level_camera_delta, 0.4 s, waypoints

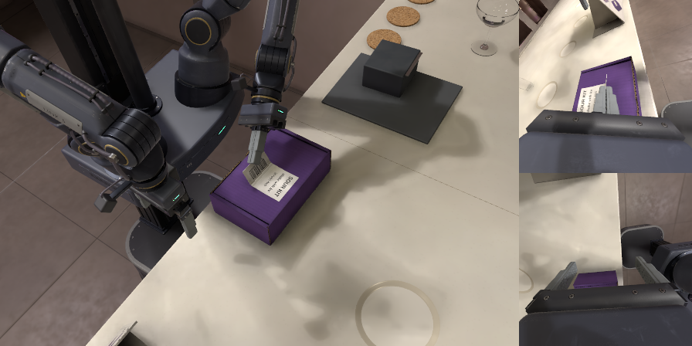R -249 758 491, 0 100 0, -79 0 61, 110. L -93 828 673, -24 51 -83, -70 50 51, 0. Base. Camera 940, -8 79 61, 100 10 0

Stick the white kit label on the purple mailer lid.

R500500500 L500500500500500500520 B500500500
